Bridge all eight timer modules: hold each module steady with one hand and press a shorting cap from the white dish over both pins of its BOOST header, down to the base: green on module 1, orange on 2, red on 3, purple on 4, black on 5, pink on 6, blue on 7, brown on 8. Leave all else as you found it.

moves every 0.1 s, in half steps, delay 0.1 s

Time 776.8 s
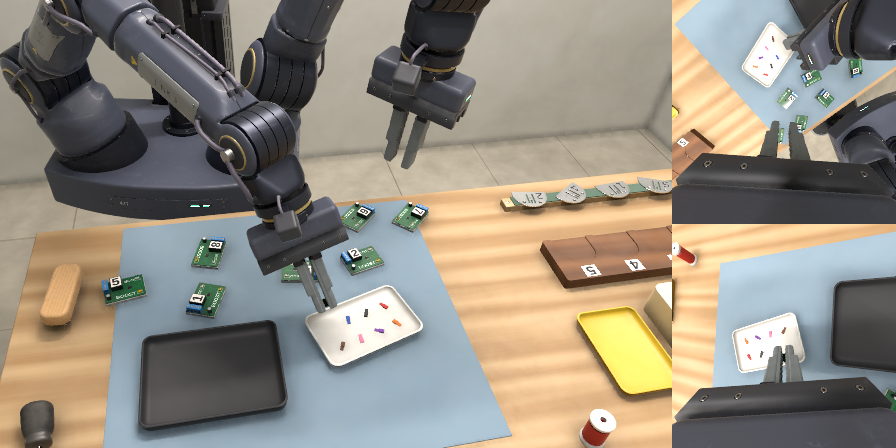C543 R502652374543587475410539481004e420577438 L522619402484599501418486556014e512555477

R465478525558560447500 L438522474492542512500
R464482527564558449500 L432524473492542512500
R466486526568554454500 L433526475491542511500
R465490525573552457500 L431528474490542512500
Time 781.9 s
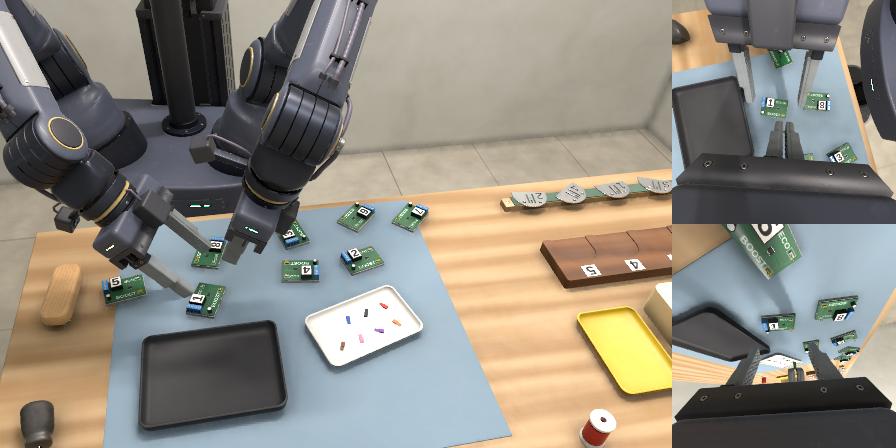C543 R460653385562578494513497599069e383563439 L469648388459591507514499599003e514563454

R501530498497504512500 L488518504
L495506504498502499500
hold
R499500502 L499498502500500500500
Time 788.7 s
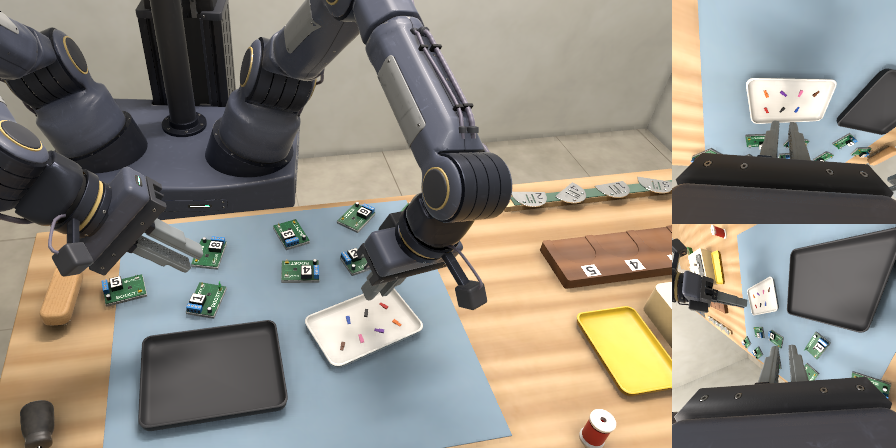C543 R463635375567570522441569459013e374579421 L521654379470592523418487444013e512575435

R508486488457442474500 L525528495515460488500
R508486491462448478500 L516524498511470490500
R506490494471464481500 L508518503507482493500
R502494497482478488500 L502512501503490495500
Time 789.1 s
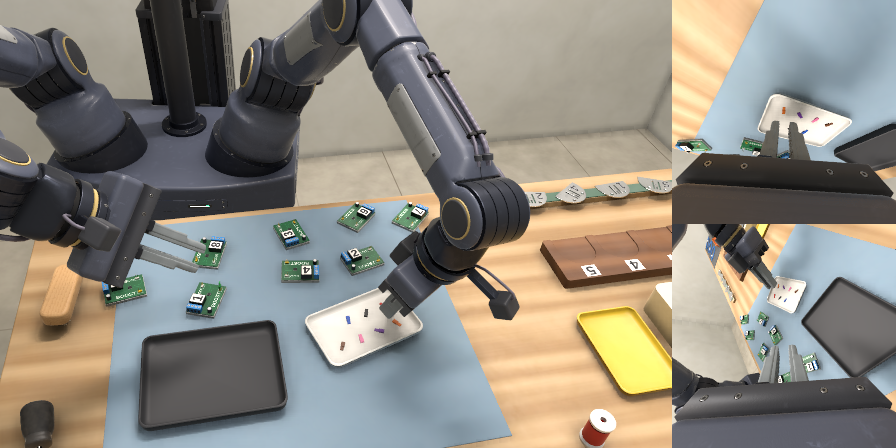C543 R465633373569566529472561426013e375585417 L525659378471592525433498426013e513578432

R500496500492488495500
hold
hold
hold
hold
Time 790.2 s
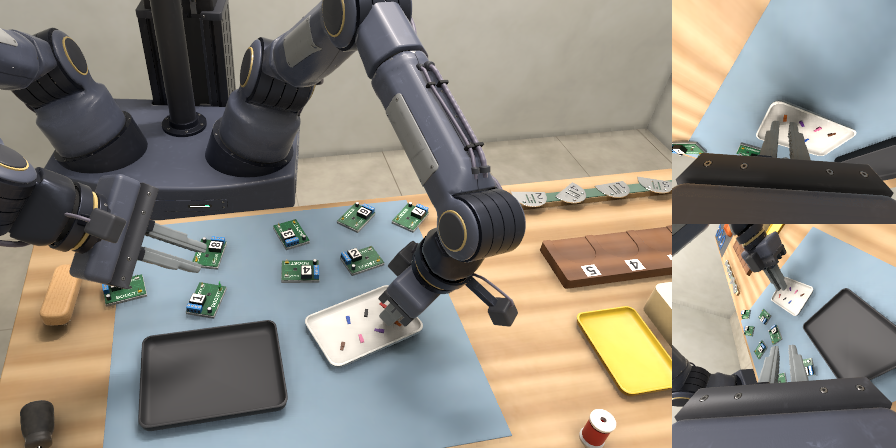C543 R465632372569565530480558421013e375587415 L525663378471593525435500424009e513580430

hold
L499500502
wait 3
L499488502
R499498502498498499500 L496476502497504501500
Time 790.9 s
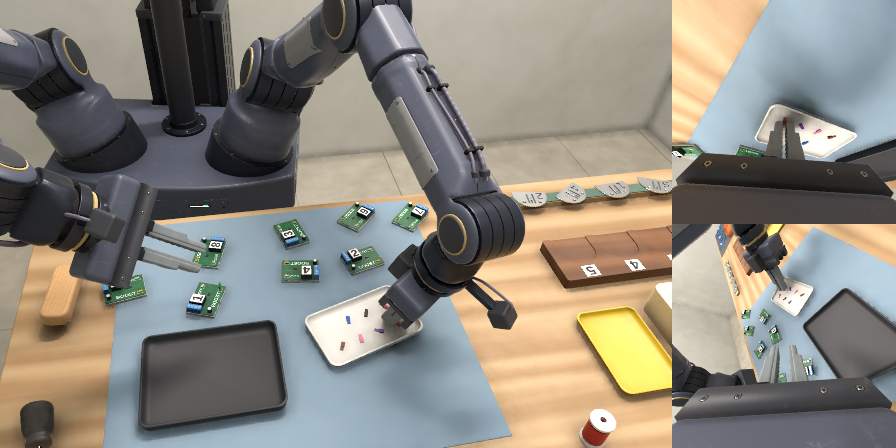C543 R465632372569565530480558421013e375587415 L525663377471593525435500424004e513580430

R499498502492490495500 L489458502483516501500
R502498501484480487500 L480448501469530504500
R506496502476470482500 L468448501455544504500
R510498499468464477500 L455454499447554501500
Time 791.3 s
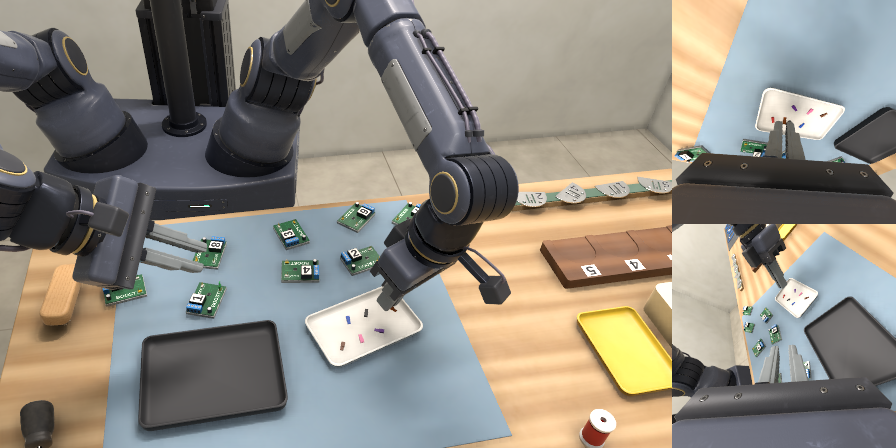C543 R466632372570563533496550413013e376590414 L521654377473596510421484442005e512570441

R514498500464460474500 L447460501440560497500
R516496498465460473500 L443468499441560492500
R520498499464460472500 L443472499442560486500
R519500500462462471500 L443476499443558482500
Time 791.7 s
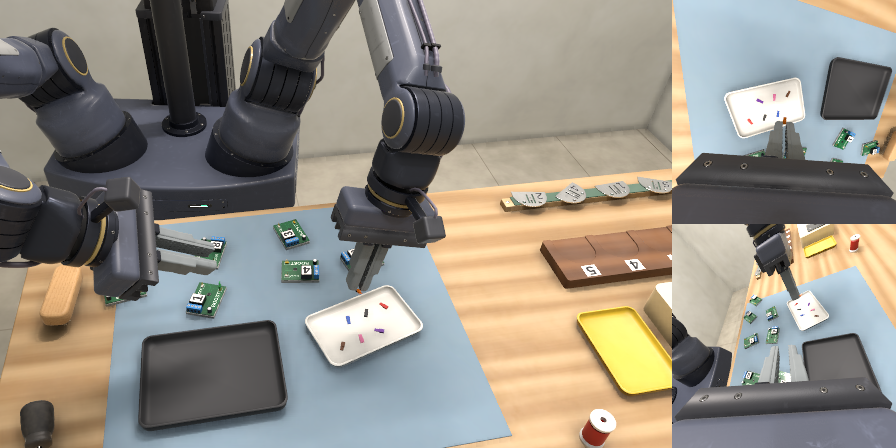C543 R470632371572559538527526407013e378595411 L511647377476595482405473487004e512561456

R521500501462462471500 L443478499441558476500
R522500502463462469500 L443480499443556470500
R527502506463462469500 L443484499444554466500
R531506508462464466500 L446486498446552462500
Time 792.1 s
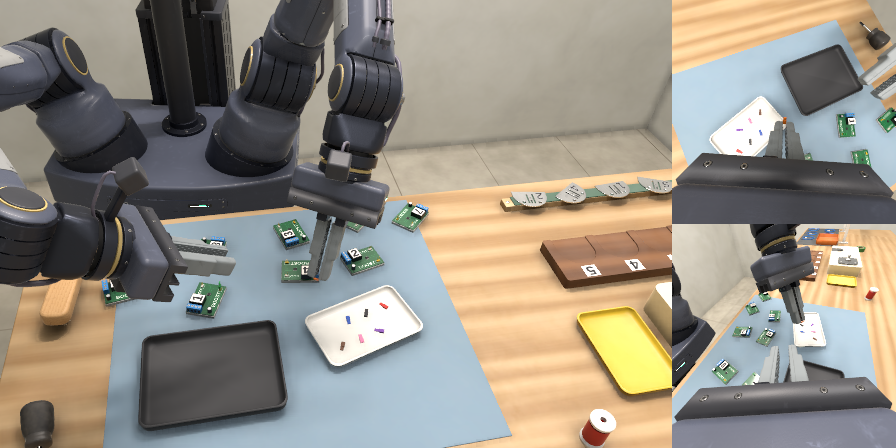C543 R475632371573554543555491417013e382602408 L499643376480586452407498536004e511556472

R533510512464466467500 L452488500448546462500
R532512513466472471500 L460490500453538462500
R529510514477480480500 L474494500466526471500
R522510514487488487500 L486494500480516482500
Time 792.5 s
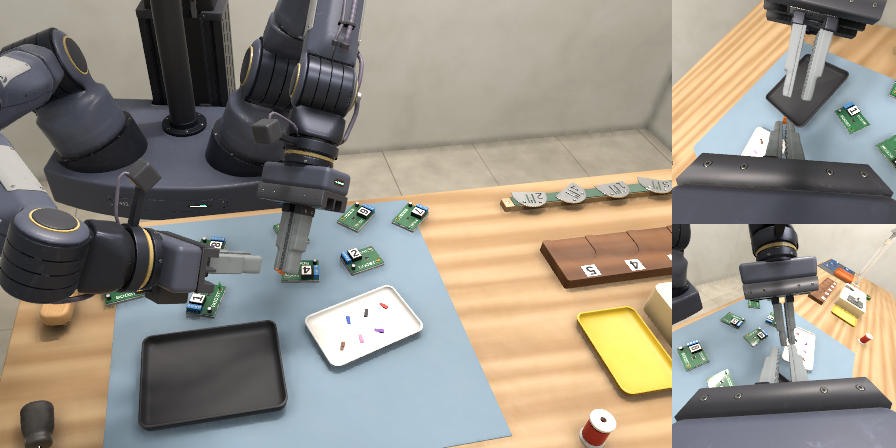C543 R482635374573549547567459438013e388608406 L489641376483569430427539556004e510554480

R512506510493494493500 L494496501491508492500
L496498502497502498500
hold
hold
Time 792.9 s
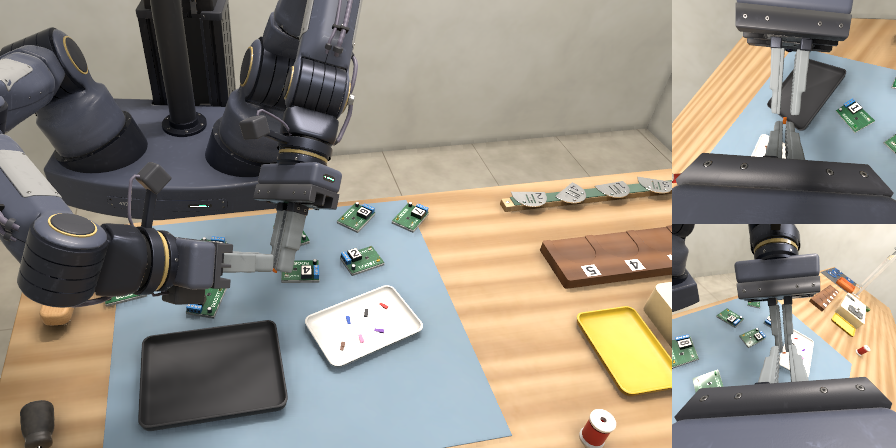C543 R484636375573548548568453443013e389610405 L488641376483566426433547557004e510554480

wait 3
R505504508
R510508511500500500487
R509506508
R504502505
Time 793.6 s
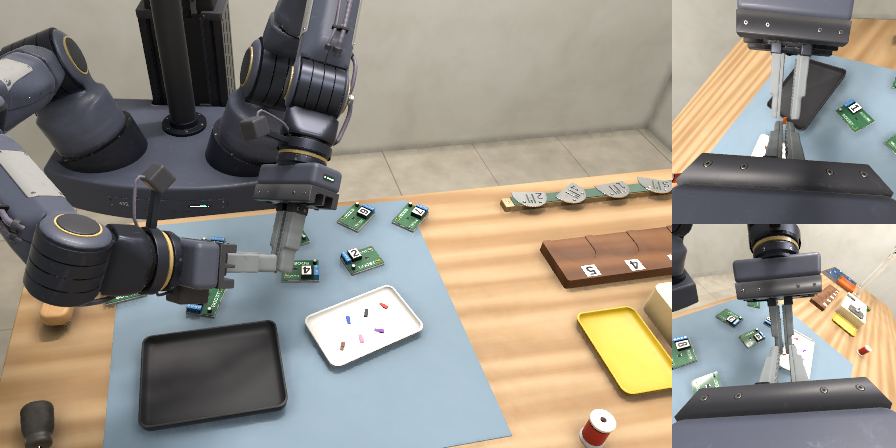C543 R485637376574548548568453443013e389610405 L488641376483566427433547557004e510554480

hold
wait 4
L499498502500500500510
L499498502500500500509
hold
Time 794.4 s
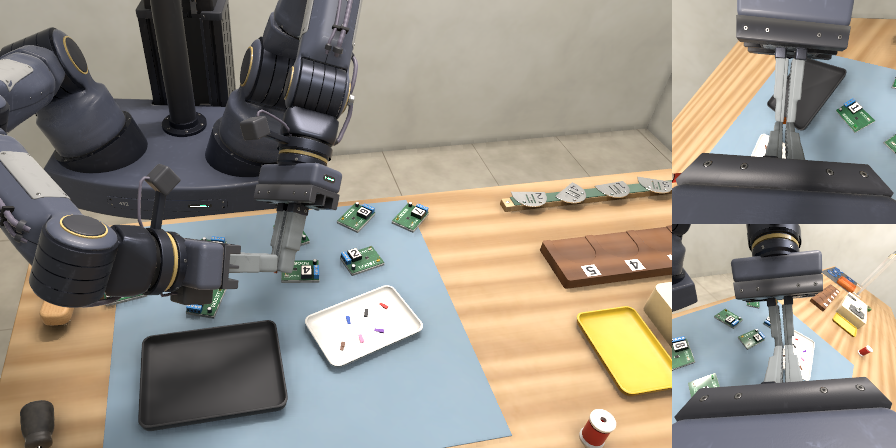C543 R486637376573548548568453443003e390610405 L489641376483566427433547557004e510554480

hold
R494494501 L500494504500500500540
R488490497 L501488513500500500540
R483488494501502503500 L505484522503496502540
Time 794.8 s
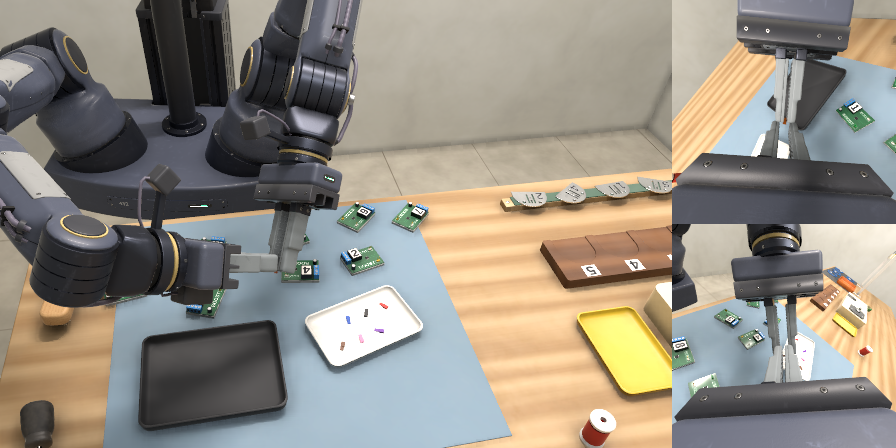C543 R486637376573548548568453443003e389610405 L489640376483566427433547557013e510554482

R481486492502504508500 L509482530507488507540
R488486497502508516500 L518486542516474515540
R500488504503510525500 L534494558526458522530
R510494514504514534500 L545502563530448527500
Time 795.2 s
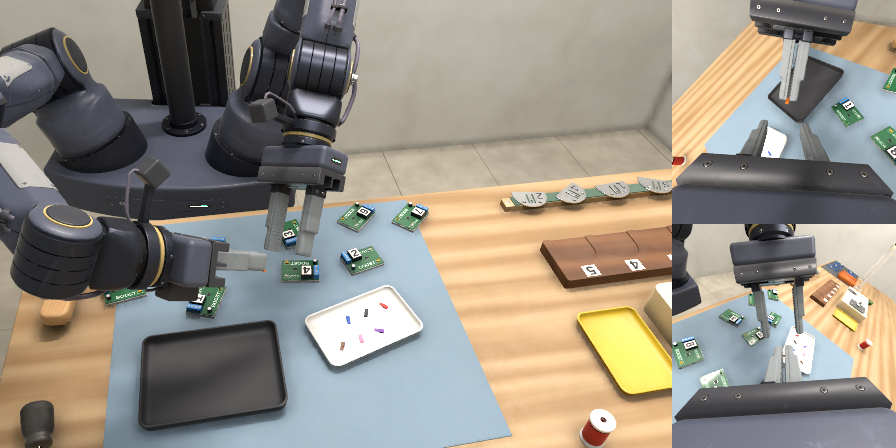C543 R483634375571553546569460440003e390605407 L492637384487571431422536551060e508553492

R520500520503516535500 L551512562532442528500
R524504522503516533500 L548522558530440524500
R529508526503518533500 L550530556529436521500
R532514528502520534500 L550538552526436519500
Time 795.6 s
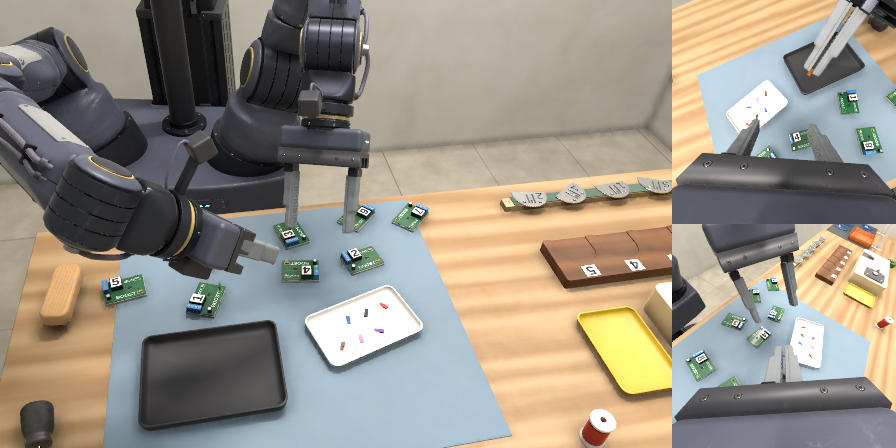C543 R487634378562567541570477432003e396600410 L501640395498582443403513522069e506553497

R534518529501520532500 L549544546522436514500
R532522528500518529500 L542550539518440512500
R529526526500516526500 L534554529516446508500
R521526519500514519500 L524548518511458505500
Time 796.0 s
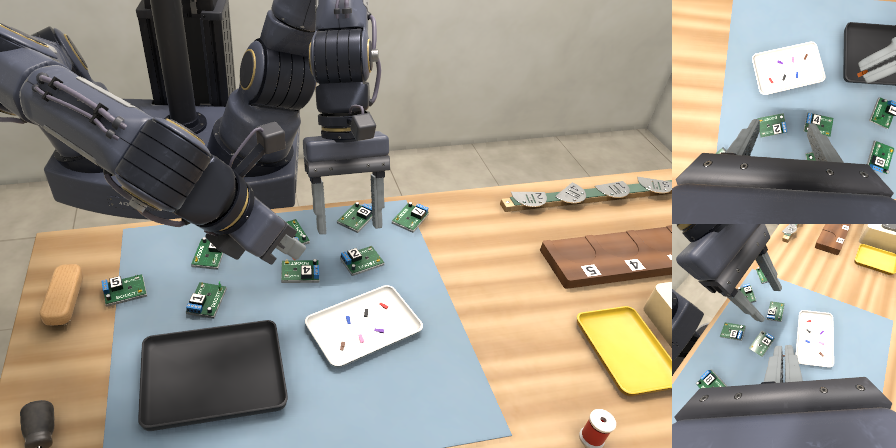C543 R494639384549580534562494422003e406596415 L512650405510591460403501477069e506553494

R511520512498508511500 L512536508506474502500
R505512508 L502520501502488501500
hold
R498500503500500500500 L499500502
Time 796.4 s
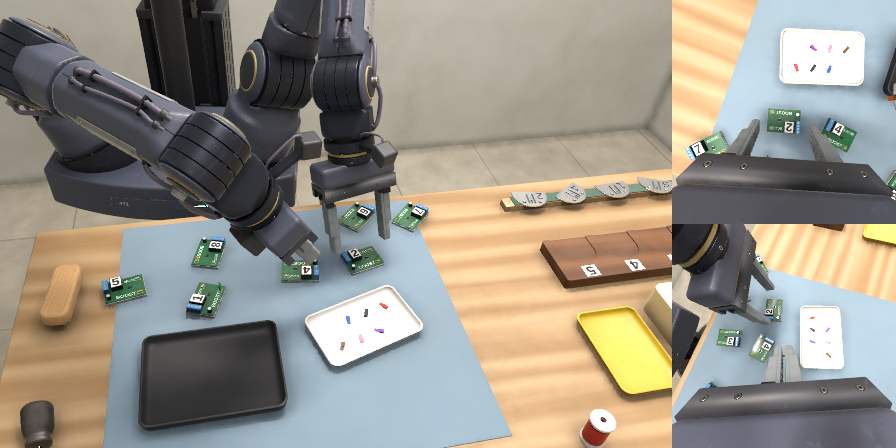C543 R498643386543585530557500418003e411595417 L516659407515594468410500456069e509554486

L499498502
hold
hold
R499498502
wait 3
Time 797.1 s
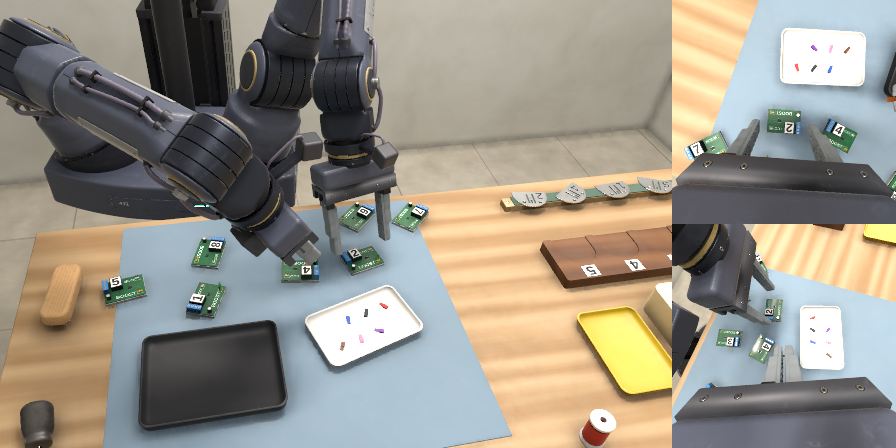C543 R498643386543585530557500418003e411595417 L516659407515594468410500456069e509554486

L498506503
L498514503500498500500
L499520502
L499522502501500498474
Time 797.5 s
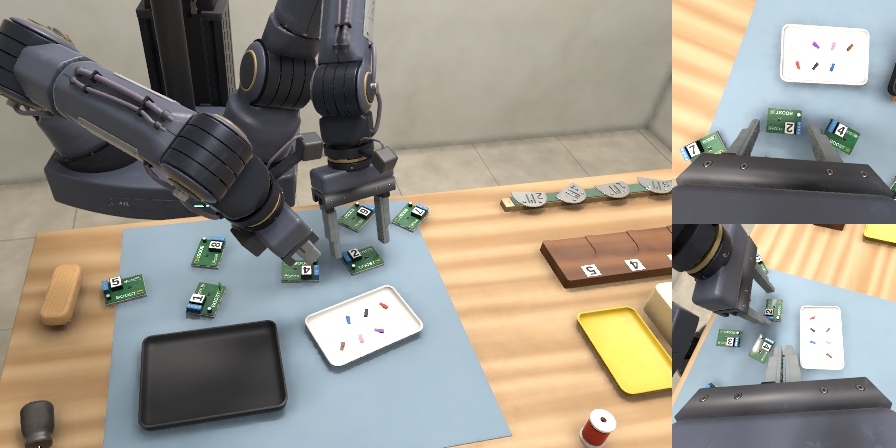C543 R498643386543585530557500418003e411595417 L516661407515594468410500455069e510554485

L498518503
L498508503
hold
hold
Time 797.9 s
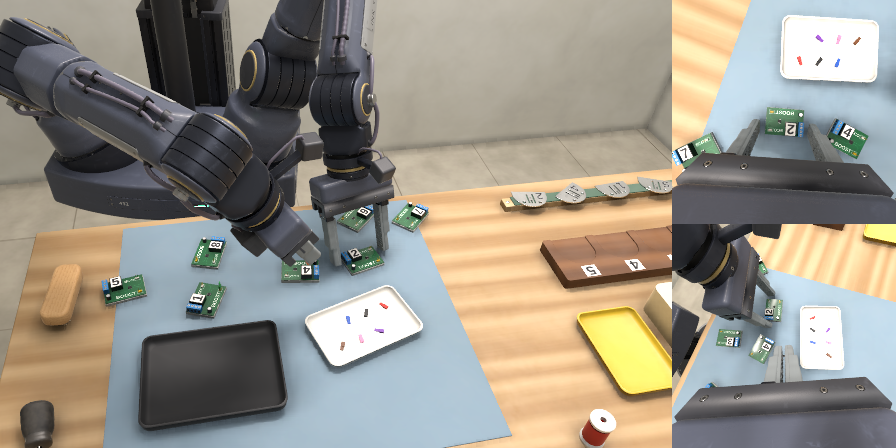C543 R498643386543585530557500418003e411595417 L516664407516594469410500456059e511555482

hold
hold
hold
L500496500498512499500
R499500502 L500494500498524499500
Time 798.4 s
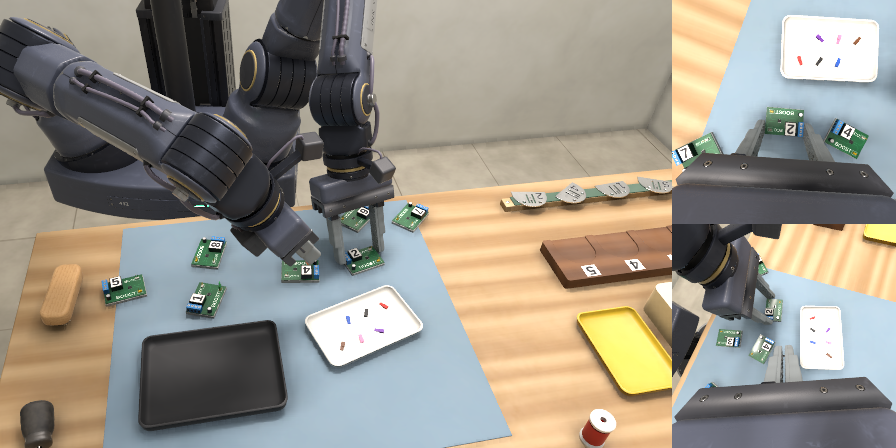C543 R498643386543585530557500418003e411595417 L516664407516594469410501457054e511555482

R502500504 L501494503499534502500
R505502508 L501496503500538500500
R506502509 L501498503500538500500
R509504508 L501498503500540500500
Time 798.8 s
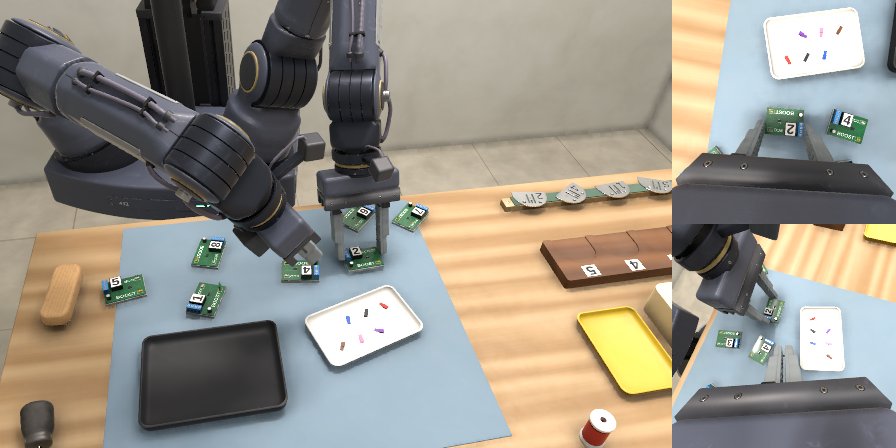C543 R499644387543585530557500418003e411596418 L516664407507594465402500481054e510554484

R512504510 L502498501500540500500
R513506513 L502498501500540500500
R515508514 L500498500500542500500
R518510516 L500498500498544499500
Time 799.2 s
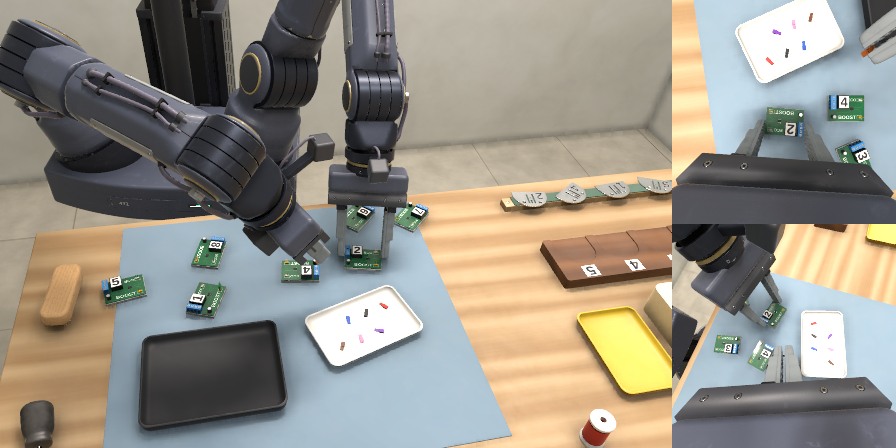C543 R502645389543585530557500418003e413596418 L517664407497594465400500507054e511554484

R523512520 L502498501500550500500
R528514523 L502498501500556500500
R533518526 L503498499500566500500
R535520527 L503500499498570499500
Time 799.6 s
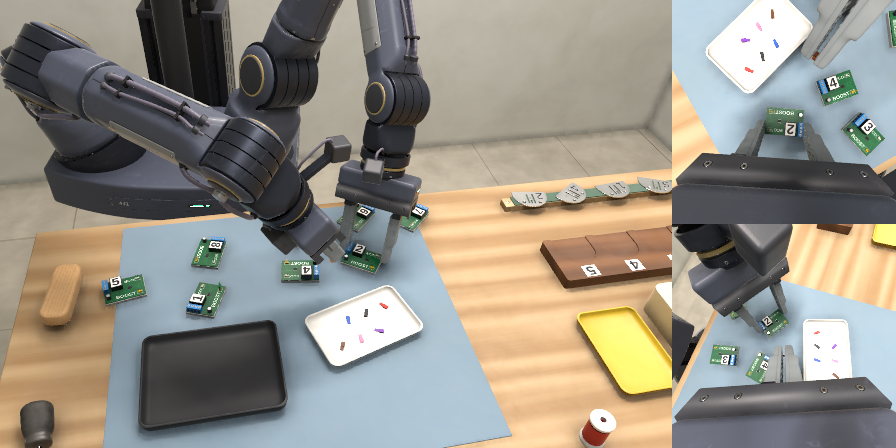C543 R508649393543585530557500418003e418598420 L517664407483594469412500548054e514556481

R535526527 L501500498498566499500
R535526527 L500502500500554500500
R526524522 L500502500500532500500
R518522516500500500500
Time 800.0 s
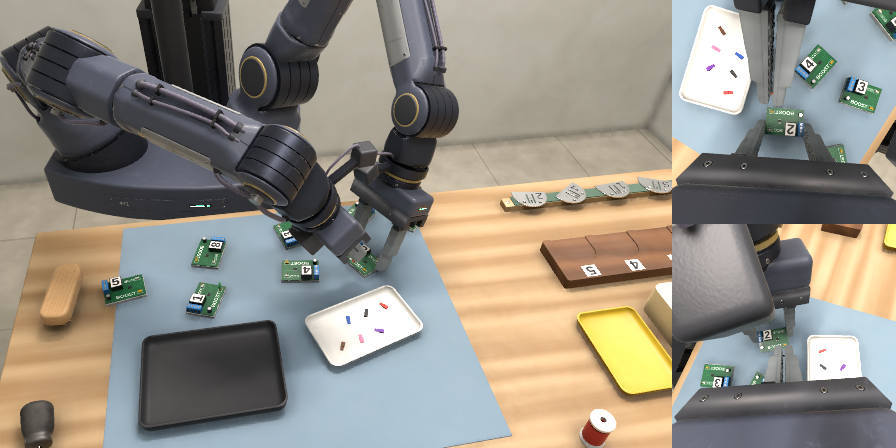C543 R515654398543585530557500418003e422601421 L518664406472593478439500579054e518558476

R508514510
hold
hold
hold
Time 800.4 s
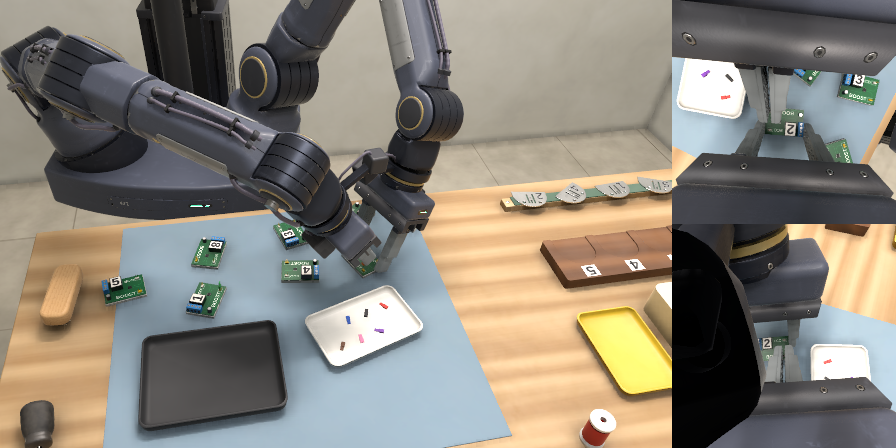C543 R517657400543585530557500418003e424602422 L518664406471593479442500582054e518559476

hold
hold
hold
R497496501
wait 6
R501502503
R502504504501500498500
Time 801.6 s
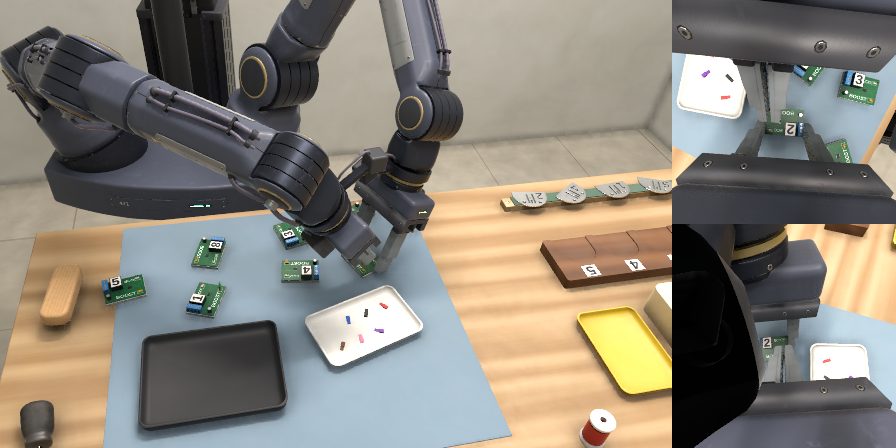C543 R517657400543585530557500418003e424602422 L518664406471593479442500582054e518559476

R501506503
R499508502
R499510502
R498510503
